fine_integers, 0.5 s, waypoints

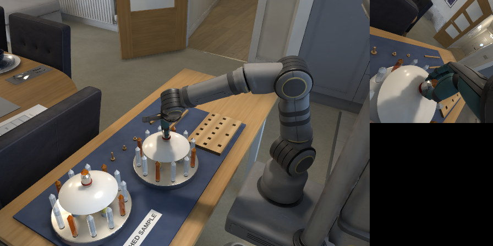R 462 62 986, 0 1 -100, 56 -83 -1, 18, tips 12 24 104, 20 53 105, 5 55 105. Base. Camera 49 745 1607, 36 -72 -59, -88 -47 4
46165,6196,98555,-29938,-9264,17,1751,1206,2370,10416,2014,5291,10550,530,5472,10468,0,0,0

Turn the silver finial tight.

46143,6308,98624,-29738,10145,55,300,1439,4004,9910,1911,4390,10272,444,4607,10192,-10,-7,0
